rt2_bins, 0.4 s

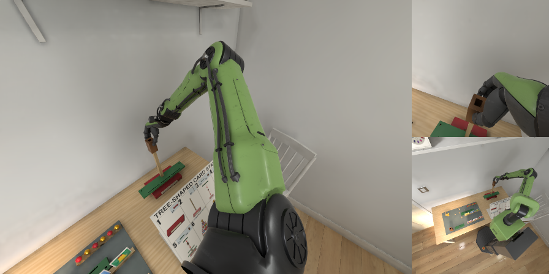R 585 -391 353, 8 33 -94, 97 -24 -1, 31, tips 14 23 124, 24 68 125, 6 69 125, -10 43 56. Base. Head -60 39. Camera 92 -75 796, 39 -68 -63, -87 -50 0

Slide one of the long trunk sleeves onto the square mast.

0 128 127 95 127 129 128 213 128 128 128 128 128 128 128 128 128 128 128 128 128 128 128 128 128
